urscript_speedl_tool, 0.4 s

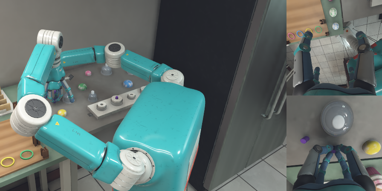R -343 1000 1358, 0 100 0, -26 0 -97, 11, tips 0 -13 123, 11 0 124, 0 12 123, -14 0 123. L -256 722 1008, 0 100 0, 33 0 94, 126, tips 0 73 123, 73 0 123, 0 -73 123, -73 0 123. Base. Camera 1023, 5 57 82, 100 -10 0

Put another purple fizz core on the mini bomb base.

speedl(in_tool([0.002, -0.001, -0.023, 0.00, 0.00, 0.00]), a=5) # right
rq_move(255) # right
set_thumb([0.000, 0.012, -0.008]) # right
set_index([-0.020, 0.000, -0.013]) # right
set_middle([0.000, -0.018, -0.012]) # right
set_ring([0.020, 0.000, -0.014]) # right
speedl(in_tool([0.000, 0.000, 0.000, 0.00, 0.00, 0.00]), a=5) # left
rq_move(0) # left
set_thumb([0.000, 0.000, 0.000]) # left
set_index([0.000, 0.000, 0.000]) # left
set_middle([0.000, 0.000, 0.000]) # left
set_ring([0.000, 0.000, 0.000]) # left
set_base([0.000, 0.000, 0.000])
